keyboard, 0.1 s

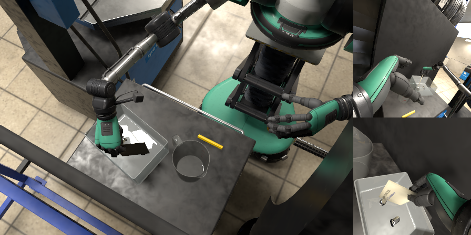R -203 936 300, 6 100 -2, 0 -2 -100, 0, tips 14 43 124, 22 52 125, 4 54 125, -12 44 120, -27 51 109. L 250 729 333, -84 39 37, 51 36 78, 96, tips 15 12 123, 21 -106 124, 4 -106 125, -13 -107 122, -28 -104 102. Camera 1826, -2 92 39, 100 3 0

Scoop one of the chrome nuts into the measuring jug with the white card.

R> r5 s1 k1 e1 index 1 2 2 ring 0 1 0
